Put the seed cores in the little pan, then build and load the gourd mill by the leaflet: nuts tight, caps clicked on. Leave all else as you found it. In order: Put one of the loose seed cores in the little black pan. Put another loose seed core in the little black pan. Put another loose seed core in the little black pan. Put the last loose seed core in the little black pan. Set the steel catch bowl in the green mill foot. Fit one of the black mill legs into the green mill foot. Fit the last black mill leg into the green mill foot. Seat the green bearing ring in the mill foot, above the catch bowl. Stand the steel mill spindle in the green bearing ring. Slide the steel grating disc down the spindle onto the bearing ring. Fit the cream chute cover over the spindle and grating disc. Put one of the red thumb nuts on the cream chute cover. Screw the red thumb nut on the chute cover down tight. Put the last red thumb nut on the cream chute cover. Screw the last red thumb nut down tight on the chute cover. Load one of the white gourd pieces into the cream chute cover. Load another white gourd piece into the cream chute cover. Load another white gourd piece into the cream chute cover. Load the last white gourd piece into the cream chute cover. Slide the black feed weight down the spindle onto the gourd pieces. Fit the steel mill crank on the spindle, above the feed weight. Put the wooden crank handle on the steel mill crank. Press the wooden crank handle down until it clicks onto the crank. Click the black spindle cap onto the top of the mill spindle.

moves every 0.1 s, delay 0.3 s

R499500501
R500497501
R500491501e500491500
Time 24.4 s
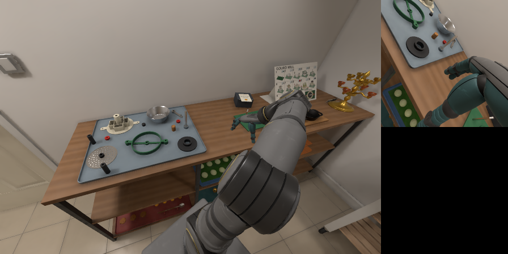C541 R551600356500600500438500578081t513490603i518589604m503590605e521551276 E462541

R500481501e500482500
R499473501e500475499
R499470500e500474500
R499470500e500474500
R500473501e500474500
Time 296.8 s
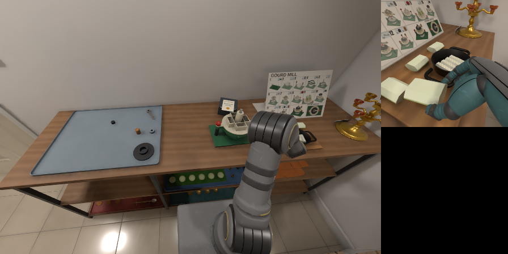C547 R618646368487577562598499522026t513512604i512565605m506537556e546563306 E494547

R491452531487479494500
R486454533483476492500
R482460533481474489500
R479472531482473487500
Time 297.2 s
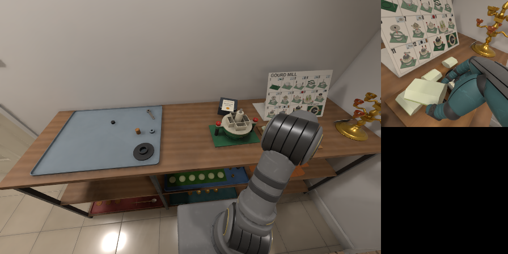C547 R616631376481585550592497540026t513512604i512565605m506537556e548558297 E494547

R477484528484472486500
R474494524486471485500
R472498521488471484500
R469499518489471482500
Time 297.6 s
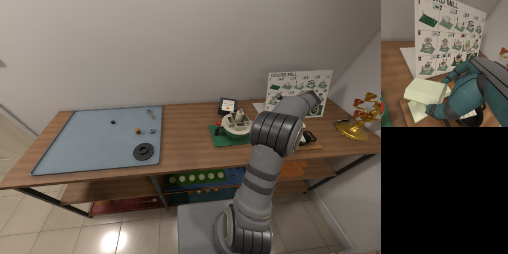C547 R610619387482595525574497567026t513512604i512565605m506537556e545560302 E494547

R468499514491472481500
R466500509492472481500
R464500505494472480500
R462500501496471480500
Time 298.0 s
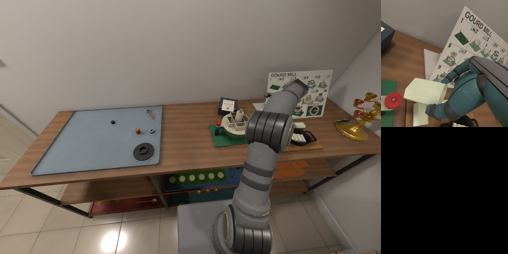C547 R601618393497600506546497589026t513512604i512565605m506537556e544563306 E494547

R460500496497471480500
R462500493498474481500
R466500493499477483500
R475500495499484488500
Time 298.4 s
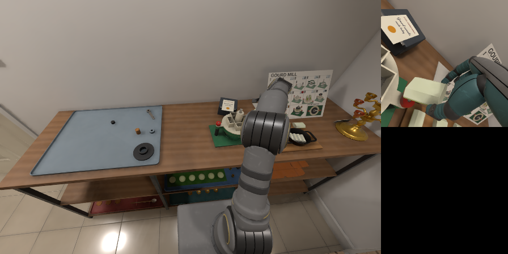C547 R589618395520598502513496599026t513512604i512565605m506537556e539560303 E494547

R487500497499491494500
hold
R500500500
hold
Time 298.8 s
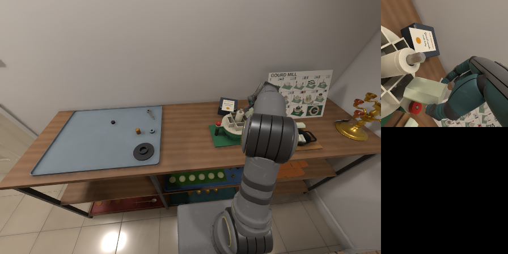C547 R579618393537593508487497599026t513512604i512565605m506537556e536555295 E494547

hold
R500500500500501500500
R500501501500502499500
R499504501
R500509501
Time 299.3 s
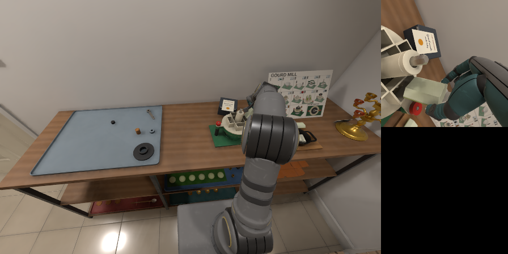C547 R578618393537592508485498599026t513512604i512565605m506537556e536555294 E494547

R500512500
R501514500
R500511500
hold
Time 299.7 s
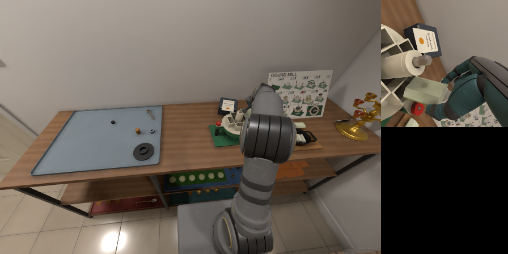C547 R578620393538592507487498599026t513512604i512565605m506537556e535555295 E494547

hold
hold
hold
R496501500500500501500
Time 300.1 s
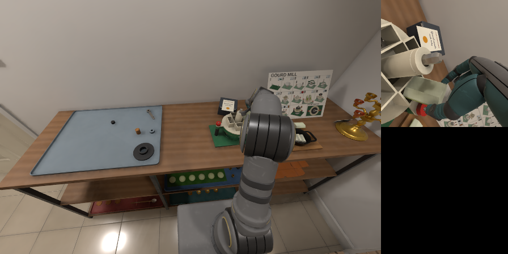C547 R578623393538592507487498599026t513512604i512565605m506537556e535556296 E494547

R492502500500499503500
R490504499500499508500
R493505499499500513500
R497506500498500518500
R500507501497500520500
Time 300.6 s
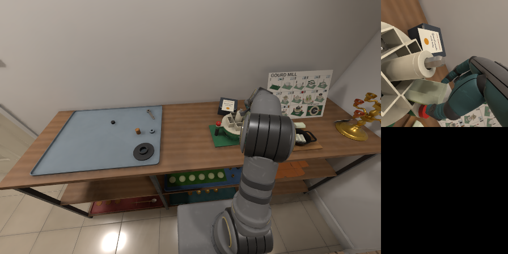C547 R576624393537593507486498599026t513512604i512565605m506537556e535556296 E494547

R502508501497500521500
R503508501498500520500
R502509500499500515500
R502510500499500509500
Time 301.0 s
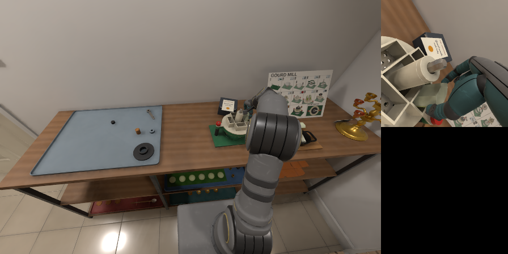C547 R574626392517598505487497599026t513512604i512565605m506537556e539556297 E494547

R501507500500500505500
R500504500
R500501500
hold
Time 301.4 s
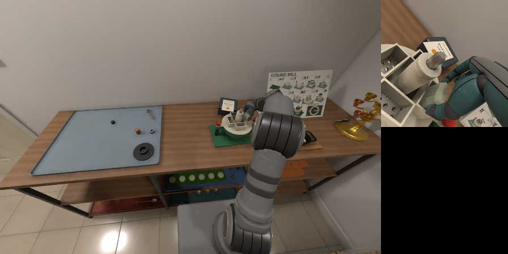C547 R574630392501600503487497599026t513512604i512565605m506537556e544559300 E494547

hold
R500499500t500503500i500497500
Rt500501500i500499500
Rt500499500i500501500
R500499500t500498500i500502500
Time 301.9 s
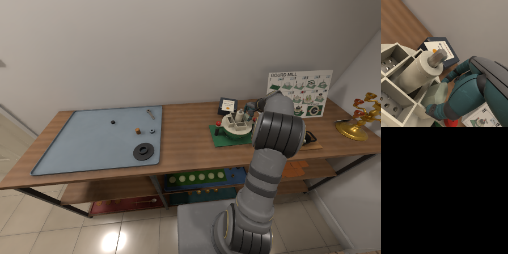C547 R574630392499600503487497599026t513512604i512565605m506537556e544559301 E494547

Rt500498500i500502500
Rt500497500i500503500
Rt500496500i500505500m500500503
Rt500497500m500500504
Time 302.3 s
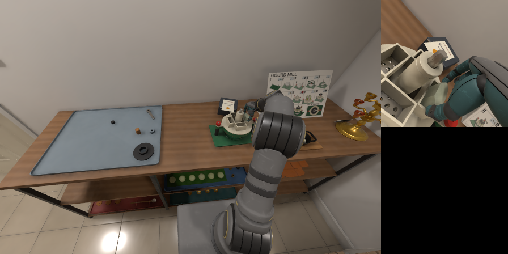C547 R574630392499600503487497599029t513510604i512567605m506537556e544559301 E494547

Rm500500505
R501493500m500500504
R501480500500500499500
R511473501500500495500
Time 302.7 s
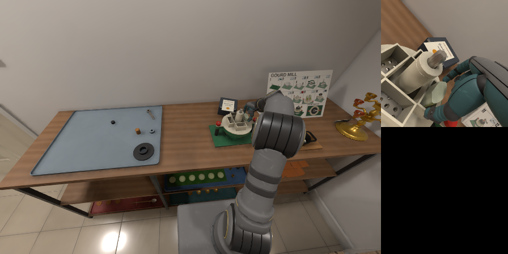C547 R574630392499600503487497599035t512507604i512572605m506536559e544559301 E494547

R527477503501500488500
R543486506502501481500
R553494508502501477500e501507511
R557498508502501475500e502509513
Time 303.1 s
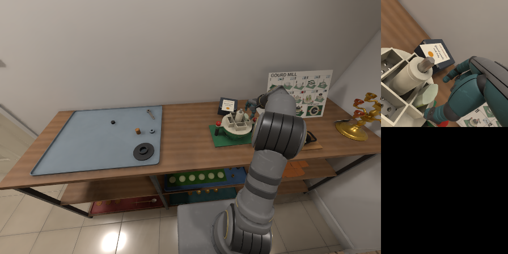C547 R576624392502600503487497599035t512506604i512572605m506536562e544558300 E494547

R558500508502501474500
R556507507502501475500
R552518507502501476500
R545532506502501479500
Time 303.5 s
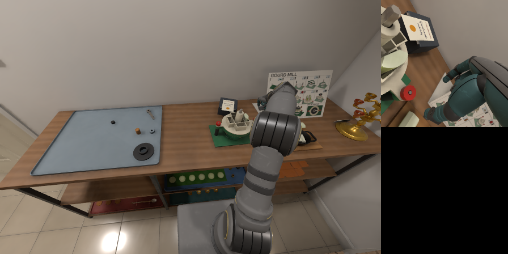C547 R595621395528596506487498599035t512506604i512572605m506536562e544561303 E494547

R538544505502501483500
R532552504502501486500
R529555504502501487500
R525553503501501488500
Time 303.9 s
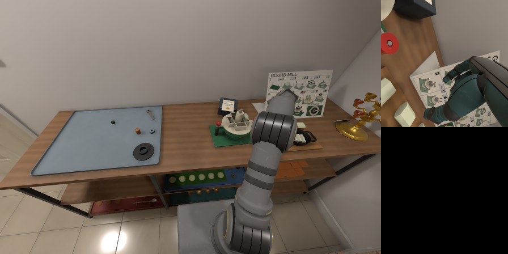C547 R613628397553584507488499599035t512506604i512572605m506536562e548565308 E494547

R522547503501500490500
R515534502501500493500
R509519501501500496500
hold
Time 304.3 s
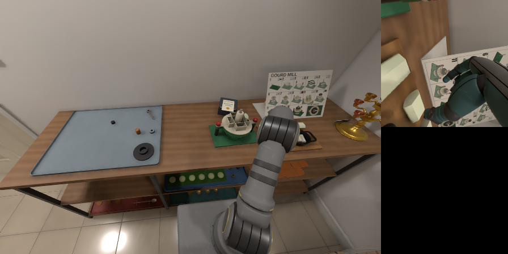C547 R623646399565575508489499599035t512506604i512572605m506536562e555573312 E494547

hold
hold
R507508501
R514515502
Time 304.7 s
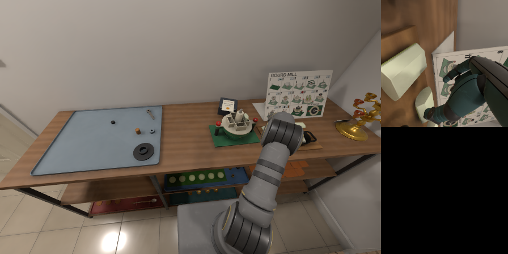C547 R627652399569572508489499599035t512506604i512572605m506536562e561578313 E494547

R519521503
R518519503t500503500i500498500
R513514502t500505500i500496500
R507507501
Rt500505500i500495500
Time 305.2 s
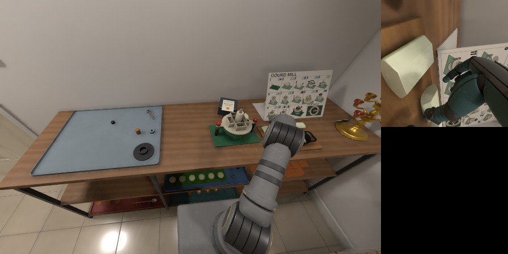C547 R630656400569572508489499599035t512506604i512572605m506536562e564582314 E494547

Rt500504500i500495500
Rt500504500i500495500
Rt500502500i500498500
Rt501505499i501495499m500500498
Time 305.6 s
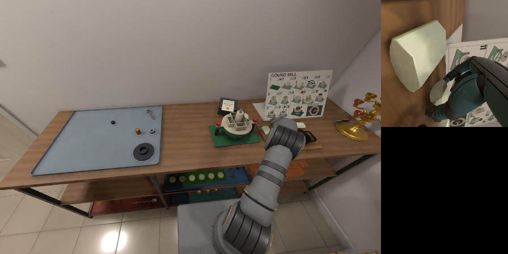C547 R634660400569572508489499599029t513511604i512568605m506536562e567586315 E494547

Rm500500497
Rt500507499i501493499
Rm500500497
Rm500500497
hold
hold
Rm500501498
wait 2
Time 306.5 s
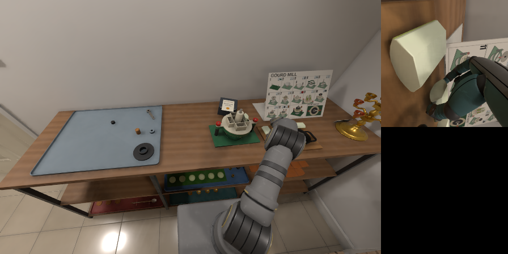C547 R634660400569572508489499599027t512512604i513566605m506537556e568586315 E494547

R499487499
R497472498
R490455495499500503500
R484445491499500507500
R478439488499500509500
R476437487499500510500e469466485
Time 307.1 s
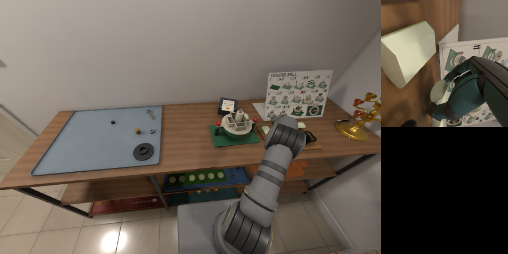C547 R633655400569572508489499599027t512512604i513566605m506537555e566584314 E494547

R475437486499500510500e470470485
R475437487498500511500e474474484
R476436486498500511500
R476437486498501511500
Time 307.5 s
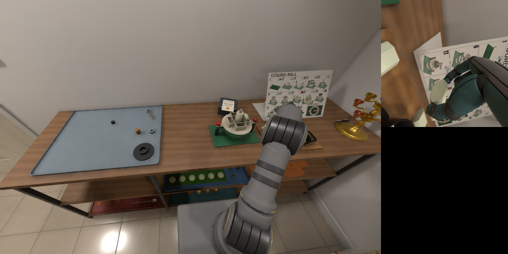C547 R626634396561579508489499599027t512512604i513566605m506537555e557571310 E494547

R476437486498501511500
R475437487499500511500
R474438487499500511500t501507500
R471440486498500513500
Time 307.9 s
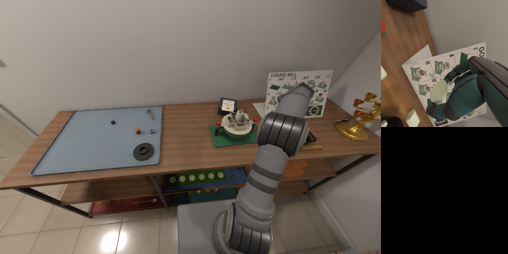C547 R617613391551586507489499599027t512512604i513566605m506537555e550563304 E494547

R464447485497500516500
R456455485497500520500
R448471486497499525500
R442484488497499529500
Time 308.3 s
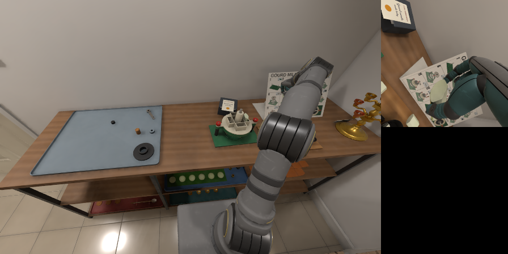C547 R607592386538592505489499599027t513512605i513566605m506537555e547558298 E494547

R438495492496499532500
R436498496496499533500
R437500503496499535500
R439502510496499535500
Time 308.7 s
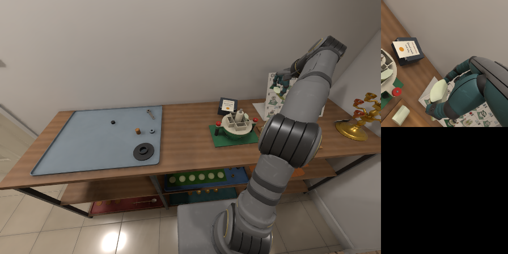C547 R589583382510599503489499599026t513513605i513566605m506537555e545556294 E494547

R444509518496499535500
R449519523496499532500
R463536520497500525500
R476552514498500516500
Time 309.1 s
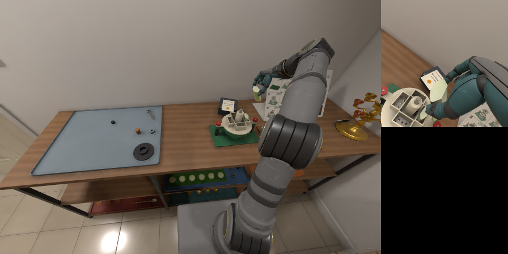C547 R566583383471596498488499599026t513513605i513566605m506537555e544555293 E494547

R489563507499500508500
R495566503
R499560500e500506510
R500551500
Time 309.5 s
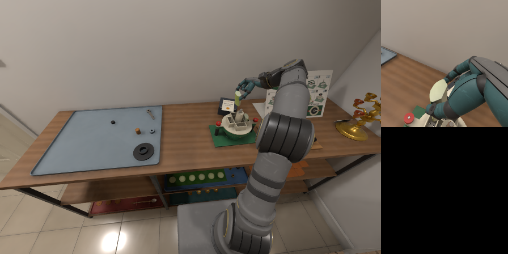C547 R553596388446584494488499599026t513513605i513566605m506537555e545557297 E494547

R500532500500500500500
hold
hold
hold
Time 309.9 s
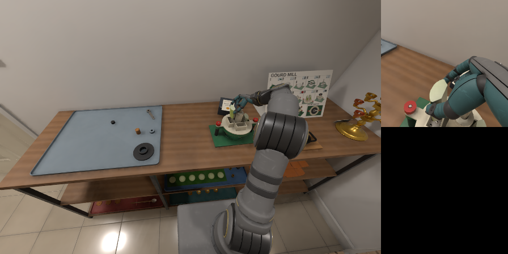C547 R552616389444583494488499599026t513513605i513566605m506537555e545559300 E494547

hold
R501501500499499501500
R502502500498498503500
R502505500
R501508500
R500510500
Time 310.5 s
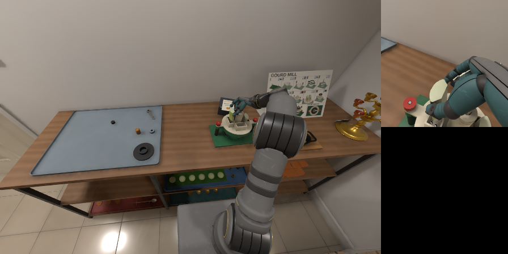C547 R552618389444583494488499599026t513513605i513566605m506537555e546560301 E494547

R500511500
R500508501
hold
hold
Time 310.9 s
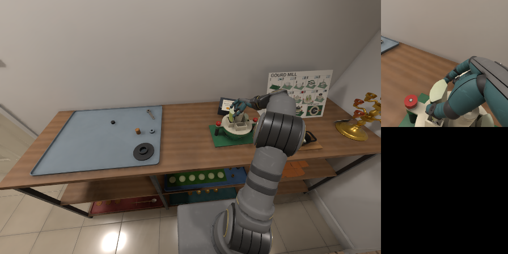C547 R552620389442581492486500599026t513513605i513566605m506537555e547561303 E494547

hold
R500498499t498505499
R500495499
hold
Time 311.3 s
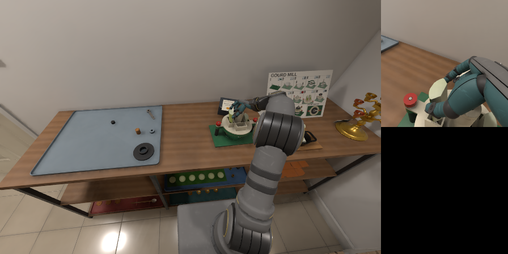C547 R552622389442581492486500599026t515513605i513567605m506537555e547562304 E494547

hold
hold
hold
R501500501501501501500
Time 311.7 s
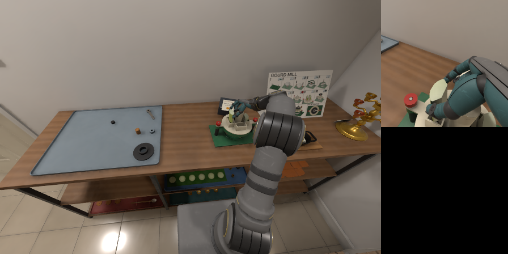C547 R552621389442581492486500599027t513513604i513566605m506537555e547561303 E494547

R501502501502501503500
R501504501
R500505500
hold
R500502500
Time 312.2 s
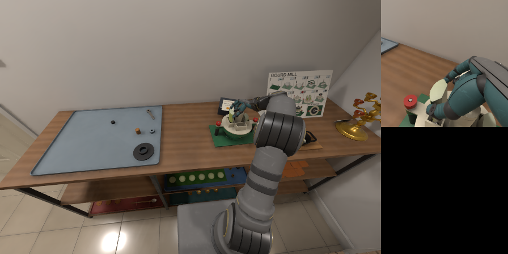C547 R552621389441580493487499599027t512512604i513566605m506537555e547561303 E494547

hold
hold
hold
R501500500501500495500
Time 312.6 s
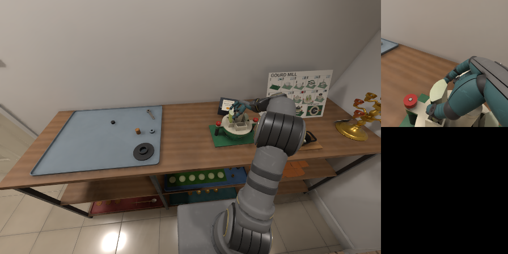C547 R552622389440580494487498599027t512512604i513566605m506537555e547562303 E494547

R502502501502500490500
R502503501503500484500
R501504500503500480500
R500505500503500478500
R499506500503500478500
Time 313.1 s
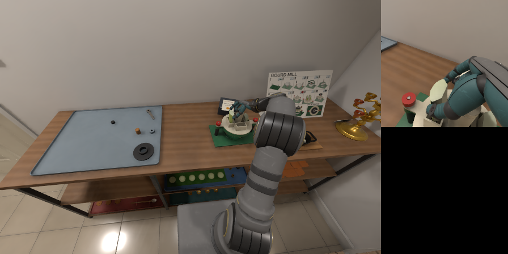C547 R552623389444583494487498599027t512512604i513566605m506537555e547561303 E494547

R498507500503500478500
R497507500503500477500
R497506500503500478500
R497506500502500480500
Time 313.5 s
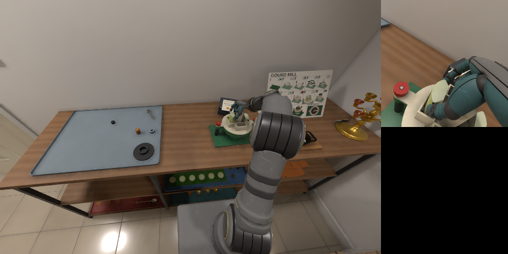C547 R553625389465594498486497599027t512512604i513566605m506537555e542558299 E494547

R498508500502500485500
R499509500501500490500
R500507500t501506500
hold
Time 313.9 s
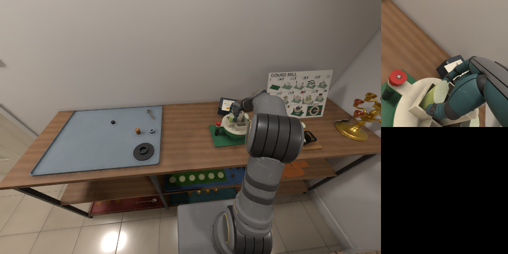C547 R553628389491600501486498599026t513513604i513566605m506537555e538555295 E494547

R500501500500500499500
hold
hold
R500499500t500505499i500496500
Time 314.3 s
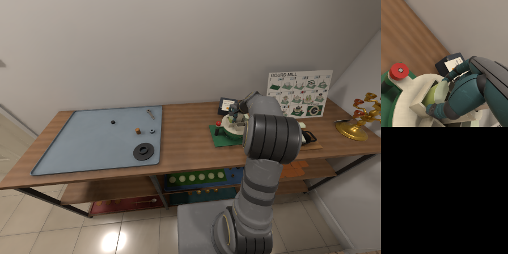C547 R553630389499600502486498599027t513512605i513566605m506537555e536555294 E494547

Rt500502500i500499500
Rt500499500i500501500
Rt500498500i500501500
Rt500498500i500502500
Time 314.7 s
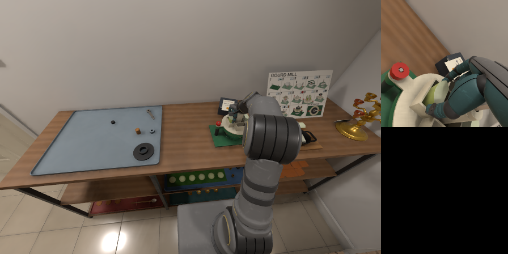C547 R553630389500600502485498599026t513513605i513566605m506537555e536555294 E494547

Rt500497500i500502500
Rt500495500i500504500m500500501
Rt500496500m500499504
Rm500499506
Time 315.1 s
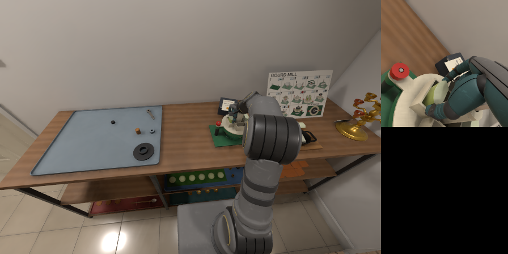C547 R553630389500600502485498599029t513511605i512568605m506537555e536555294 E494547

R501494500
R501480500m500500504
R504464500500500501500
R510450501500500503500
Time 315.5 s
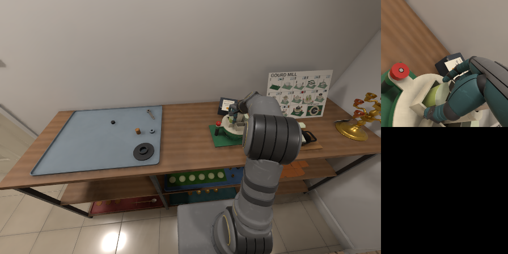C547 R553630389500600502486498599035t513507605i512572605m506536558e536555294 E494547

R522450500499501506500
R542463499498502510500
R557484497498503514500
R565505494498503515500
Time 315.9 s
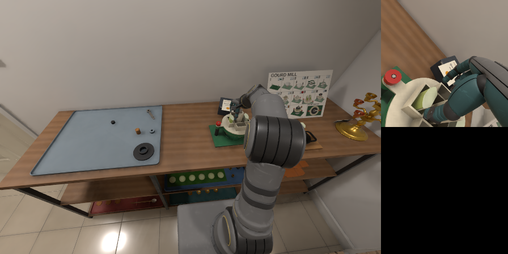C547 R554620389499600502486498599035t513506605i512572605m506536562e536554292 E494547

R561519491498503514500
R551527489499502512500
R537527490499502509500
R521518494
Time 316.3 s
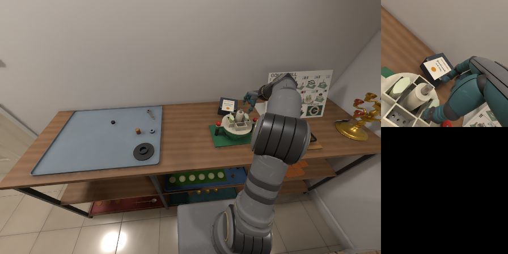C547 R570612388485599500489498599035t513506605i512572605m506536562e543556296 E494547

hold
hold
hold
B500498500
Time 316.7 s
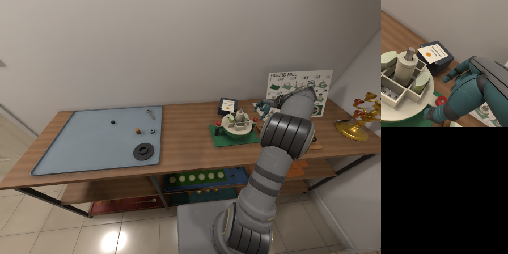C547 R584620385473596499491499600035t513506605i512572605m506536562e551562302 E494547

B502492500
B504481500
B507468500
B509457500
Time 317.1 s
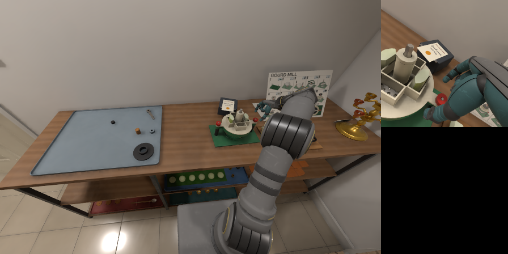C547 R585621385473596499491499600035t513506605i512572605m506536562e552562302 E494547

B511449500
B512442500
B513437500
B514434500
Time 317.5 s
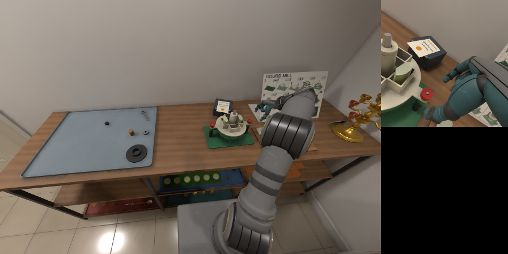C547 R585621385473596499492499600035t513506605i512572605m506536562e552562302 E494547

R501500500 B515433500
B514435500
B513439500
B511446500
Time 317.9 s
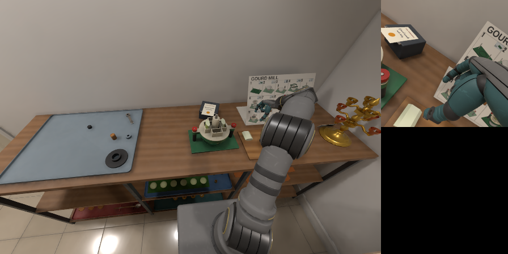C547 R585621385473596499491499600035t513506605i512572605m506536562e551562302 E494547

B510454500
B508464500
B505475500
B502487500
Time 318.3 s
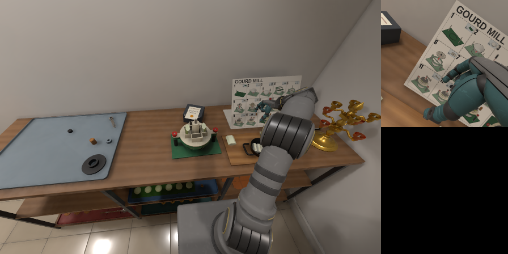C547 R585621385473596499491499600035t513506605i512572605m506536562e551562302 E494547

hold
hold
hold
hold
